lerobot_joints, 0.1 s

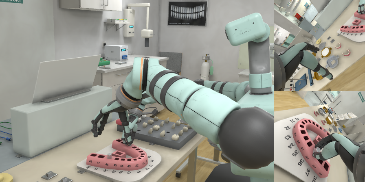R joints 84 43 -72 79 127 -64 -26, 550 -35 59, 1 1 -100, 4 100 1, 15, tips 13 25 105, 20 53 106, 5 54 105. L joints 99 131 -67 137 124 -78 56, 348 370 267, 0 0 -100, -100 0 0, 81, tips 13 10 103, 18 -89 104, 3 -90 105. Torso joints 218. Base. Camera -63 947 556, 50 -84 -23, -86 -52 2
{"right_j1.pos": 84.3, "right_j2.pos": 43.4, "right_j3.pos": -72.4, "right_j4.pos": 79.3, "right_j5.pos": 127.4, "right_j6.pos": -63.9, "right_j7.pos": -26.5, "right_grip.pos": 19, "right_thumb_x.pos": 13.0, "right_thumb_y.pos": 25.5, "right_thumb_z.pos": 104.6, "right_index_x.pos": 20.2, "right_index_y.pos": 52.5, "right_index_z.pos": 105.8, "right_middle_x.pos": 5.4, "right_middle_y.pos": 53.8, "right_middle_z.pos": 104.9, "left_j1.pos": 99.3, "left_j2.pos": 131.1, "left_j3.pos": -67.5, "left_j4.pos": 137.3, "left_j5.pos": 124.0, "left_j6.pos": -77.6, "left_j7.pos": 56.4, "left_grip.pos": 100, "left_thumb_x.pos": 12.7, "left_thumb_y.pos": 10.3, "left_thumb_z.pos": 103.3, "left_index_x.pos": 17.8, "left_index_y.pos": -89.0, "left_index_z.pos": 104.3, "left_middle_x.pos": 3.4, "left_middle_y.pos": -89.5, "left_middle_z.pos": 105.2, "t1.pos": 217.9, "forward.pos": 0.0, "left.pos": 0.0, "turn_left.pos": 0.0}

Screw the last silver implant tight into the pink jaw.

{"right_j1.pos": 83.5, "right_j2.pos": 38.8, "right_j3.pos": -68.6, "right_j4.pos": 70.6, "right_j5.pos": 137.5, "right_j6.pos": -77.2, "right_j7.pos": -40.2, "right_grip.pos": 0, "right_thumb_x.pos": 14.4, "right_thumb_y.pos": 42.5, "right_thumb_z.pos": 98.1, "right_index_x.pos": 18.7, "right_index_y.pos": 42.6, "right_index_z.pos": 102.3, "right_middle_x.pos": 4.9, "right_middle_y.pos": 46.2, "right_middle_z.pos": 101.5, "left_j1.pos": 99.3, "left_j2.pos": 131.2, "left_j3.pos": -67.4, "left_j4.pos": 137.4, "left_j5.pos": 124.1, "left_j6.pos": -77.7, "left_j7.pos": 56.4, "left_grip.pos": 100, "left_thumb_x.pos": 12.7, "left_thumb_y.pos": 10.3, "left_thumb_z.pos": 103.3, "left_index_x.pos": 17.8, "left_index_y.pos": -89.0, "left_index_z.pos": 104.3, "left_middle_x.pos": 3.4, "left_middle_y.pos": -89.5, "left_middle_z.pos": 105.2, "t1.pos": 218.0, "forward.pos": 0.0, "left.pos": -0.1, "turn_left.pos": 0.0}
